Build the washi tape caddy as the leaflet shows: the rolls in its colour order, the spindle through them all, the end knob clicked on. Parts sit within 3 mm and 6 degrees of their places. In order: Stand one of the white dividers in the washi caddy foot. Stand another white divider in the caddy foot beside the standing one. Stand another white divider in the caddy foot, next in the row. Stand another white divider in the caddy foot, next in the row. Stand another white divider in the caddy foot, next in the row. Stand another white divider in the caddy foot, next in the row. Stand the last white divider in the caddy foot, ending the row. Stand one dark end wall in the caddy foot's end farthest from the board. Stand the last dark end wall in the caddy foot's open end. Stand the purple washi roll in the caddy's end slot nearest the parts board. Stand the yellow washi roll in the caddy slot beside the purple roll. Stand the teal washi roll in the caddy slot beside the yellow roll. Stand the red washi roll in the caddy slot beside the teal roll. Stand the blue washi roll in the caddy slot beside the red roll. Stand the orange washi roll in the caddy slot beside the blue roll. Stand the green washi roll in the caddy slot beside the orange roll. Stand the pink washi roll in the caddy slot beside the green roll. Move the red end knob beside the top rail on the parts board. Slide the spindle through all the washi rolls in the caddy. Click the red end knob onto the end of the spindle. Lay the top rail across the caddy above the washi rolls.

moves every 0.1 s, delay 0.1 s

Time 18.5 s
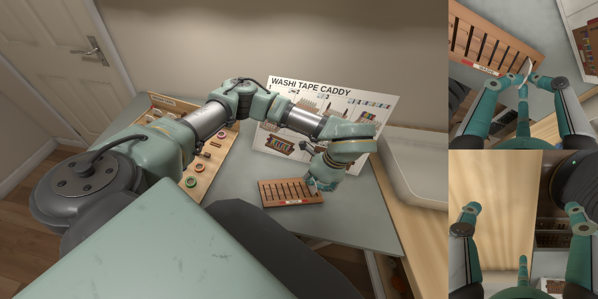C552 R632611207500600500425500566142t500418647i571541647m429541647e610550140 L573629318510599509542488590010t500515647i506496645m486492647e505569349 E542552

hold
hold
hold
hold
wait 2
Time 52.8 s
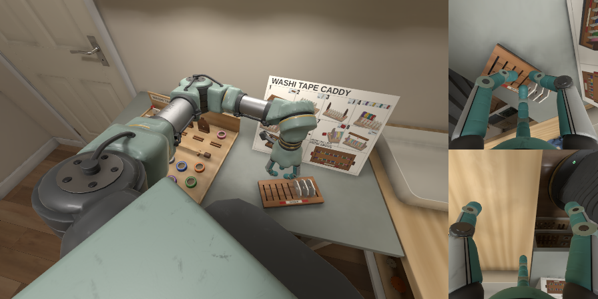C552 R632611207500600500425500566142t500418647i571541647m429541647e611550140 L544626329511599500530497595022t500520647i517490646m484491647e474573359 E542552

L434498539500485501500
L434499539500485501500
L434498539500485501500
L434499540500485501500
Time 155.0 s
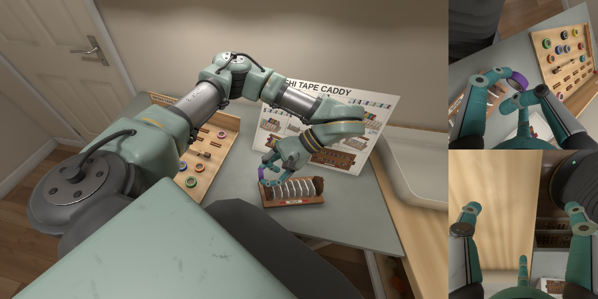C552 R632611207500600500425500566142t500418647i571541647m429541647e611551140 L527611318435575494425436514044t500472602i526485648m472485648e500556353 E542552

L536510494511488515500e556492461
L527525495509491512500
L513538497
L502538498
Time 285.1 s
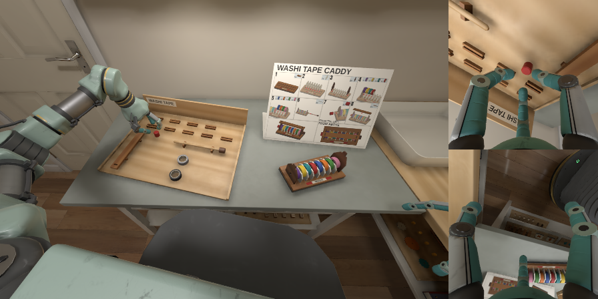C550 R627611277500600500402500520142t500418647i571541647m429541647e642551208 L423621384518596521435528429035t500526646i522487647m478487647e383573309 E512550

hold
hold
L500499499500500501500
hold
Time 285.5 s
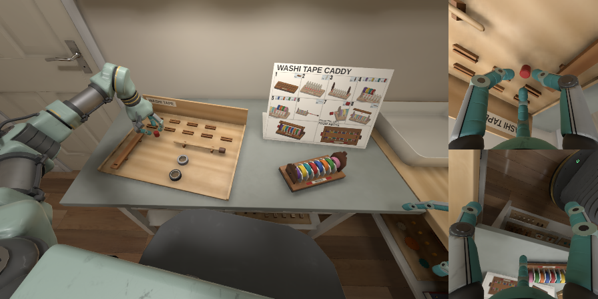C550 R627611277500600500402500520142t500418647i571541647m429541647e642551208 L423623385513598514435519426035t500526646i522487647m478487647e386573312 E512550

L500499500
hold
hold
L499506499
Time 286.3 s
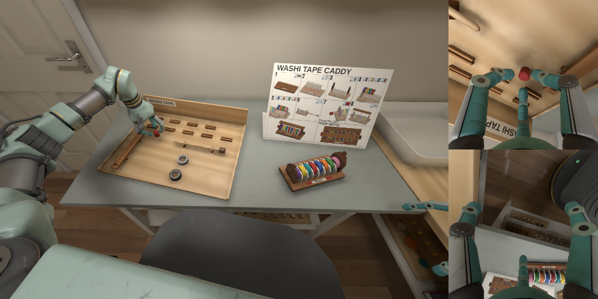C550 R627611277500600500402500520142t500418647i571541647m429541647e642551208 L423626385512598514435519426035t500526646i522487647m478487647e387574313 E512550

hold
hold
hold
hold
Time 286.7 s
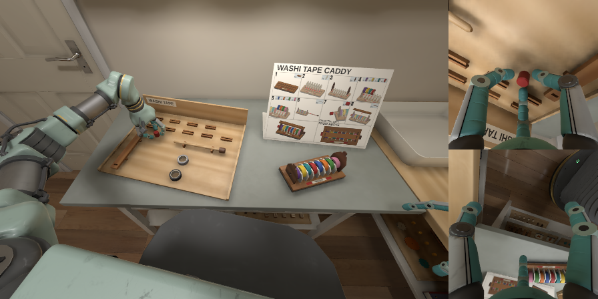C550 R627611277500600500402500520142t500418647i571541647m429541647e642551208 L423630385512598514436519426035t500526646i522487647m478487647e387576312 E512550

Lt500492500i493504500m508505500
Lt500488500i490506500m511506500
Lt500488500i489506500m511506500
Lt500497499i496503498m505503498
Lt500493496i490506494m510506494
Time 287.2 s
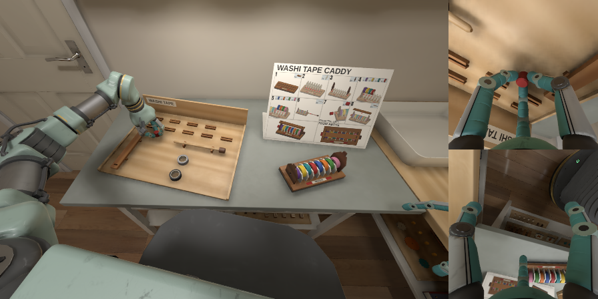C550 R627611277500600500402500520142t500418647i571541647m429541647e642551208 L423630385512598514436519426018t500516647i516491648m485491648e387576312 E512550

Lt500488493i483510489m517510489
Lt500486492i481510489m518510488
hold
Lt500487493
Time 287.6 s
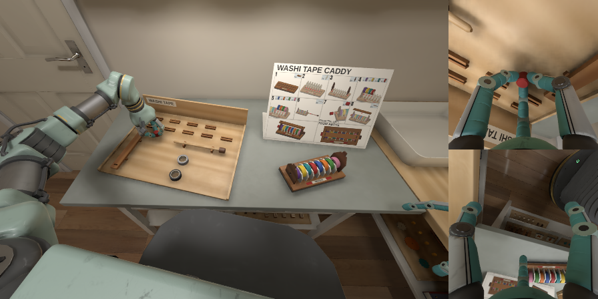C550 R627611277500600500402500520142t500418647i571541647m429541647e642551208 L423630385512598514436519426016t500516646i515492646m486492646e388576312 E512550

hold
Lm517510490
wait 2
R498499501
R494498506501500501500
R489497515501500502500
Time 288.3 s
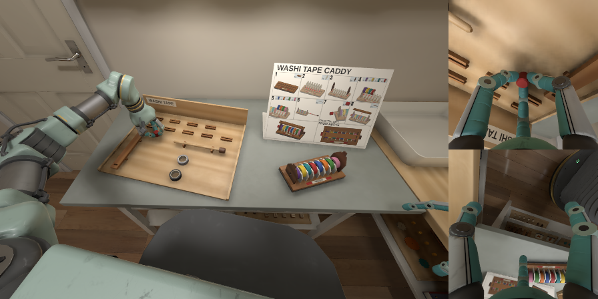C550 R627611277500600500402500520142t500418647i571541647m429541647e642551208 L423630385512598514436519426016t500516645i515492646m486492646e387576312 E512550

R482496524502500503500
R474495533502500505500
R466493541503499506500
R459489547503499506500e502499556 Le502500502
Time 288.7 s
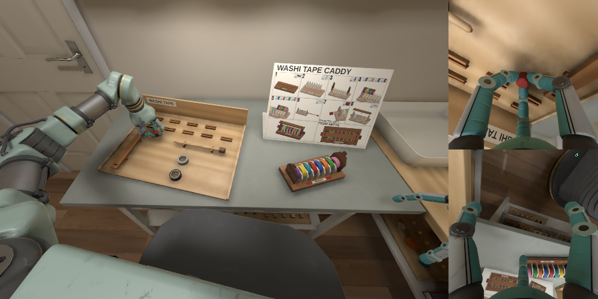C550 R622611284497600502402497520142t500418647i571541647m429541647e643552215 L423630385512598514436519426016t500516645i515492646m486492646e387576312 E512550

R451485551503499506500e498496563
R445481553502499506500e495491569
R439478553501499506500e490487574
R434475551501500505500e484479576
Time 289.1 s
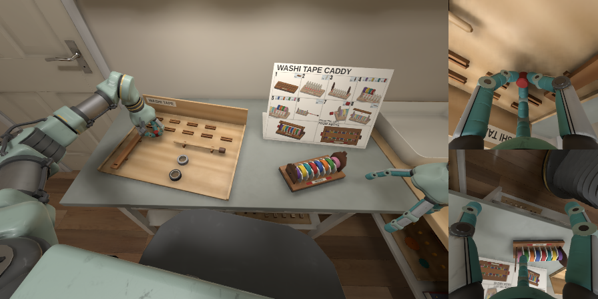C550 R608607299490599504402490519142t500418647i571541647m429541647e643551233 L423630385512598514436519426016t500516645i515492646m486492646e387576312 E512550

R431472547500500504500e479475575
R430470541e472471574
R429469536499500501500e467466570
R431471529499501499500e462464565
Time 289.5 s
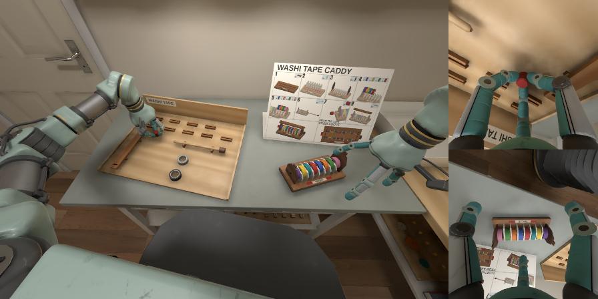C550 R587599315485599504403485518142t500418647i571541647m429541647e638544257 L423630385512598514436519426016t500516645i515492646m486492646e387576312 E512550

R434472523499501498500e458462559
R439474517499502497500e458465551
R445477513499502497500e458466543
R452480509499502496500e460469536
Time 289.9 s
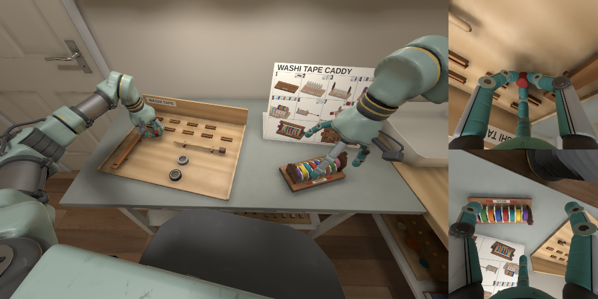C550 R565590324488599502403487520142t500418647i571541647m429541647e626532276 L424630385512598514436519426016t500516646i515492646m486492646e387576312 E512550

R460484505499502496500e464474529
R468487503e469478522
R477491501500501498500e477484515
R486494500
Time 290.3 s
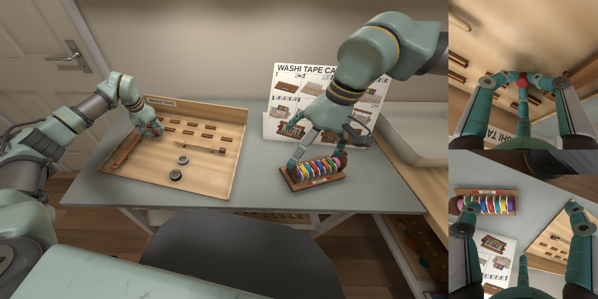C550 R551585326492600501403492522142t500418647i571541647m429541647e614522286 L424630385512598514436519426016t500516646i515492646m486492646e388576312 E512550

R493496499500501499500
Li482510489m517509490
hold
R500499498
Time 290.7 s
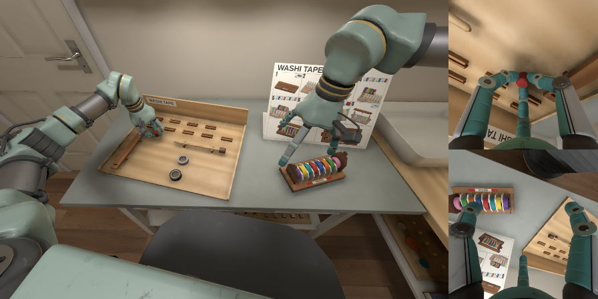C550 R547583327494600501403493523142t500418647i571541647m429541647e610519288 L424630385512598514436519426016t500516645i515492646m486492646e388576312 E512550

hold
hold
R495503502t500508500i493496500m507496500
R489507506t500512500i490494500m510494500
R484510510t500511500i490494500m510494500
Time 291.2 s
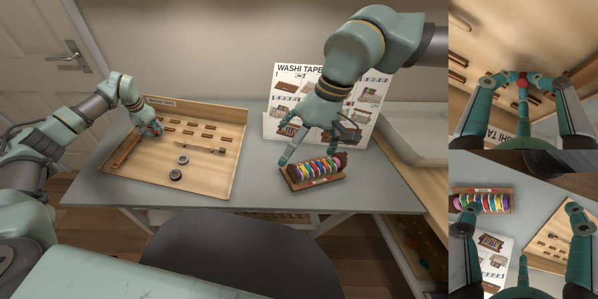C550 R547584327494600501403493523142t500420647i569540647m431540647e610519288 L424630385512598514436519426016t500516646i515492646m486492646e388576312 E512550

R481511511t500508499i491495499m509495499
R479513513t500506500i491495500m509495500
R477514513t500505500i491495500m509495500
R476516515t500506500i490494500m510494500
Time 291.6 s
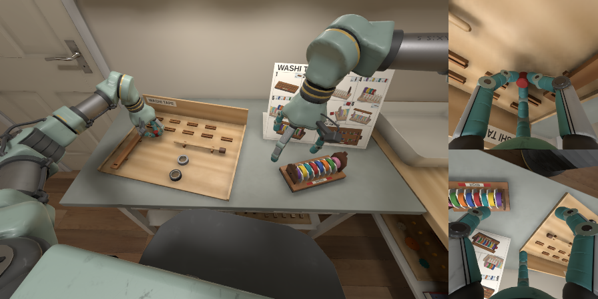C550 R541587331494600501403494523115t500433647i556532647m444532647e605522293 L424630385512598514436519426016t500516646i515492646m486492646e388576312 E512550

R475516515t500507500i490494500m510494500
R474516515t500508500i490494500m510494500
R474516515501500501500t500508500i490494500m510494500
R474516515t500508500i490494500m510494500
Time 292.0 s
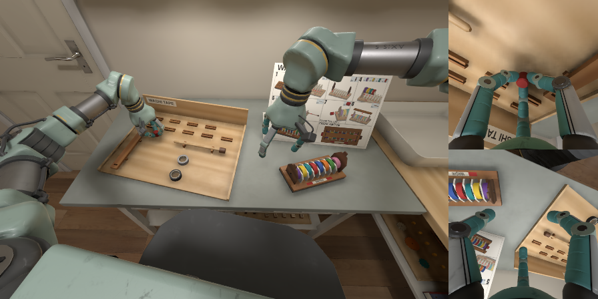C550 R533593336494600501403494523092t500441647i544526647m456526647e597525300 L424630385512598514436519426016t500516646i515492646m486492646e388576312 E512550

R474516515t500508500i490494500m510494500
R474516515t500509500i489494500m511494500
R474517515t500511500i495497500m505497500
R474516515t500512500i495497500m505497500
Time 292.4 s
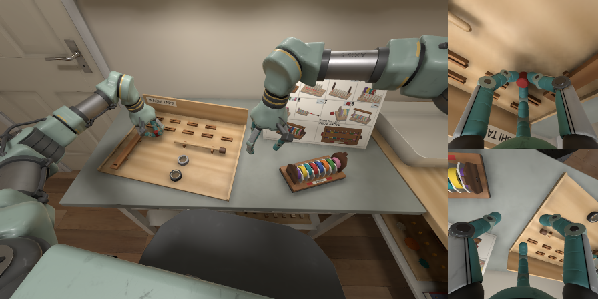C550 R524598341493600502403493523067t500451647i533519647m467519647e589529305 L424630385512598514436519426016t500516646i515492646m486492646e388576312 E512550

R474516516t500512500
R474516515t500502499i495498499m505497499
R474516515t500506498i489494496m511494496
R474516515t500502499i498499499m502499499
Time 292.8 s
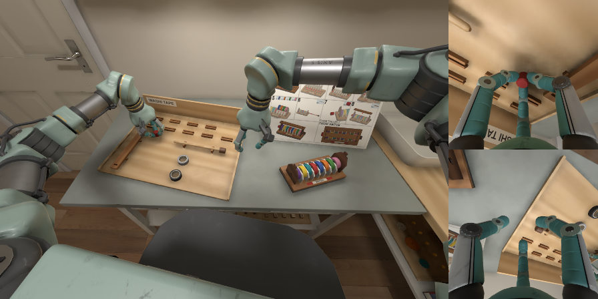C550 R516604346493600501403493523050t500464647i528516647m472516647e580533310 L424630385512598514436519426016t500516646i515492646m486492646e388576311 E512550

R475516516t500509499i494496498m506496498
R475516516t500500501i506503502m494503502
R475516515t500500501
R474516515
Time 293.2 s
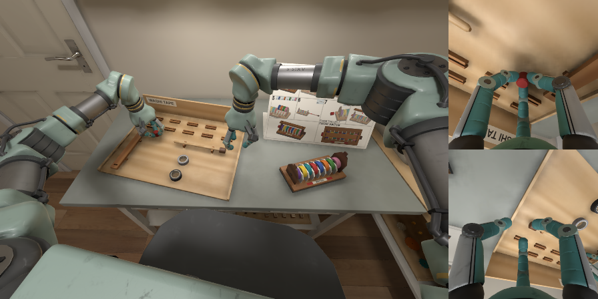C550 R508610352493600501403493523038t500470645i522513645m478512645e570538313 L424630385512598514436519426016t500516646i515492646m486492646e388576311 E512550

R474516514
R478516512
R482517510
R486517508
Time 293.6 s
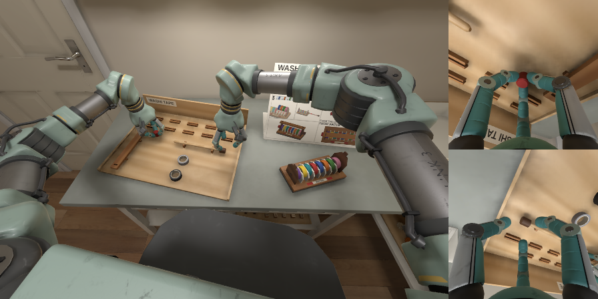C550 R499615357493600501403493523048t500468646i528516647m472516647e560543315 L424630384512598514436519426016t500516646i515492646m486492646e388576311 E512550

R488516507
R492511504
R495505502
hold
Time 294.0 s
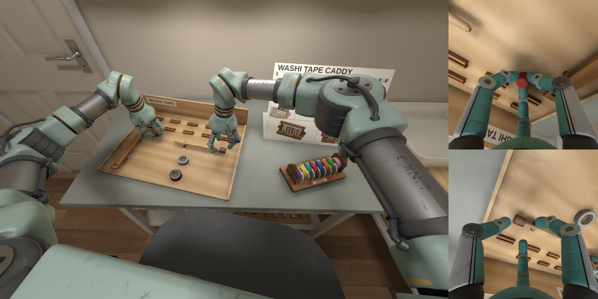C550 R495621360493600501403493523048t500468646i528516647m472516647e554547316 L424630384512598514436519426016t500516646i515492646m486492646e388576311 E512550

hold
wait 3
R501498498
R502498498
hold
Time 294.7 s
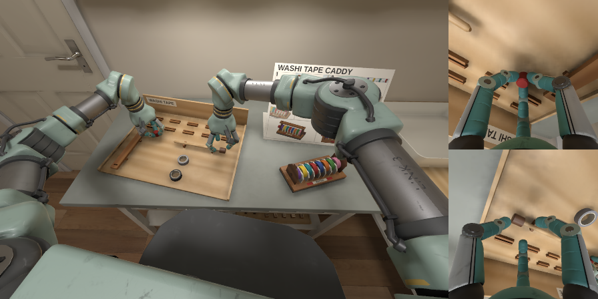C550 R494621360493600502403493523048t500468646i528516647m472516647e553548316 L424630384512598514436519426016t500516646i515492646m486492646e388576311 E512550

hold
hold
hold
R501507499
R501515499
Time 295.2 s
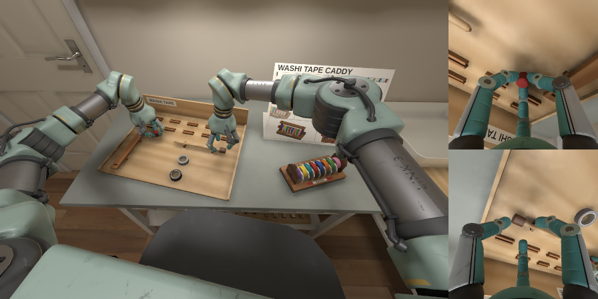C550 R495621360493600502403493523048t500468646i528516647m472516647e553548316 L424630384512598514436519426016t500516646i515492646m486492646e388576311 E512550

R501521499 Li481509489m517508491
R500519499
R500513499
hold
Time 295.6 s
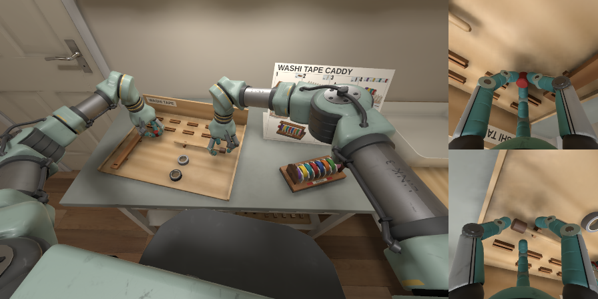C550 R495627360493600502403493523048t500468646i528516647m472516647e553551316 L424630384512598514436519426016t500515645i514492646m486492646e388576311 E512550

R501501498
hold
R501499498500499500500
hold
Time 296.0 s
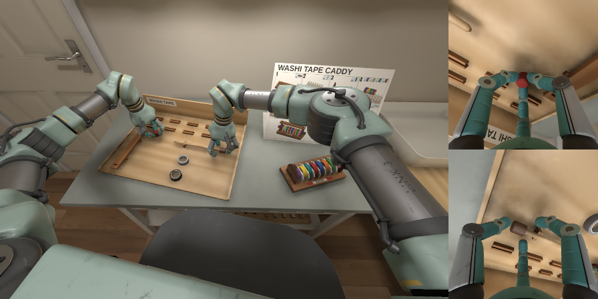C550 R495628360493600502403493523048t500468646i528516647m472516647e552553316 L424630384512598514436519426016t500515645i514492646m486492646e388576311 E512550

hold
hold
Rt500504500i495497501m505498501
hold
Rm505498501
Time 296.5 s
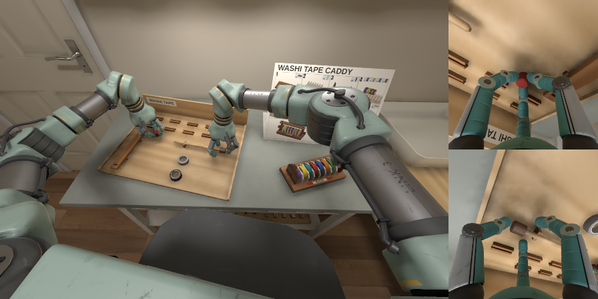C550 R494629360493600502403493522047t500468646i527516647m473515647e552553316 L424630384512598514436519426016t500515645i514492646m486492646e388576311 E512550

Ri495497501m505497501
Ri495497501m504497501
Rm504497501
Ri495497501m505497501
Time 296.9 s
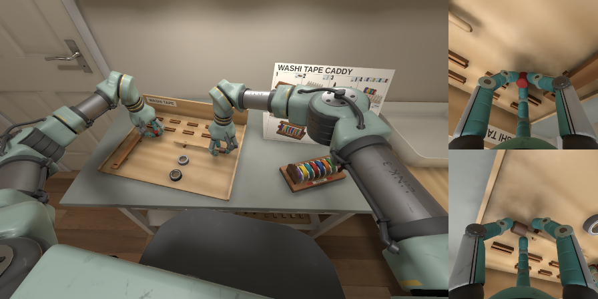C550 R494629360493600502403493522036t500471646i521512648m479512648e552553316 L424630384512598514436519426016t500515645i514492646m486492646e388576311 E512550

Ri495497500m505497500
Ri494497500m506497500
Ri493496499m507496499
Ri493496498m507496498
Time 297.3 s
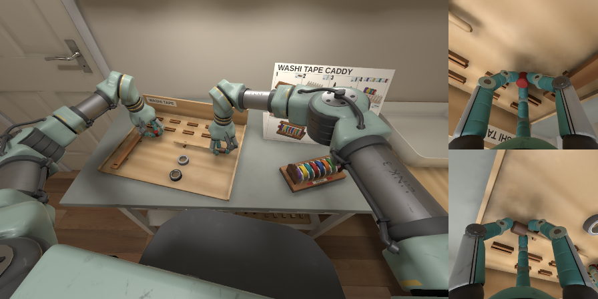C550 R494629360493600502403493522027t500471646i516509649m484509649e552553316 L424630384512598514436519426016t500515645i514492646m486492646e388576311 E512550

Ri492495497m508495497
Rt500502500i493495497
Rt500504500
R501495498t500507499i496496498m506497498 L500495499
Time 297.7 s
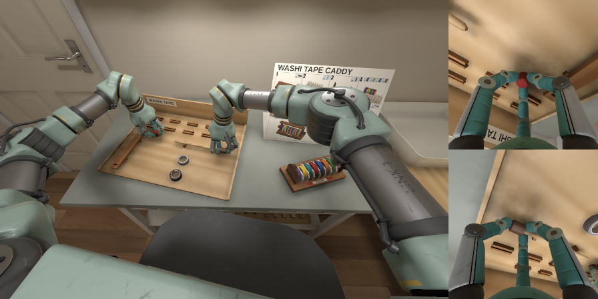C550 R494629360493600502403493522022t500470647i511506648m488506649e552553316 L424630384512598514436519426016t500515645i514492646m486492646e388576311 E512550

R501489498t500509498 L500490499
R501480499t500510497 L500483498
R501471499 L501475498
R501465499 L501470499
